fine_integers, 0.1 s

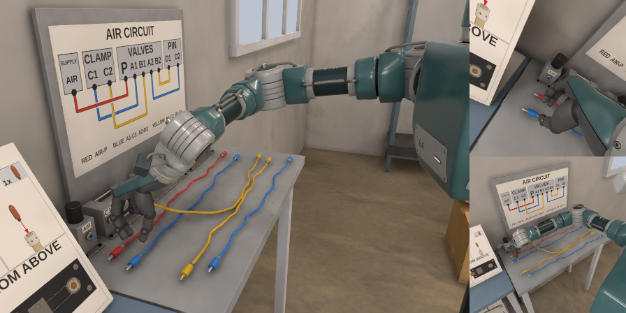R 618 49 63, 3 13 -99, 96 -28 -1, 22, tips 15 29 124, 24 65 125, 7 66 125, -10 40 66, -22 39 59. Base. Camera 356 611 454, 12 -92 -37, -99 -12 0
61765,4911,6266,-24434,-18301,-1524,2173,1522,2875,12417,2385,6535,12499,670,6560,12499,-986,3991,6620,-2168,3921,5911,0,0,0

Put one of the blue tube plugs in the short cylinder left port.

61744,4873,5462,-24194,-18654,-1473,2177,1507,2926,12422,2376,6465,12499,672,6485,12499,-991,4035,6599,-2150,3913,5909,3,-1,-2
